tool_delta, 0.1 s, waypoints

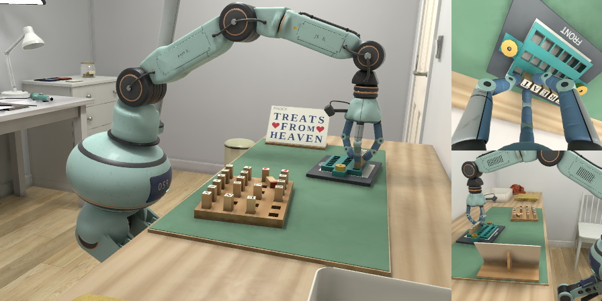R 353 278 1092, -1 100 -1, 43 1 90, 23, tips 0 -19 146, 17 10 147, -17 10 146. Base. Camera 345, 1 24 97, 100 -3 0

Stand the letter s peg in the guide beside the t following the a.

R500500480500500500501i500500500m500500500 B500500500
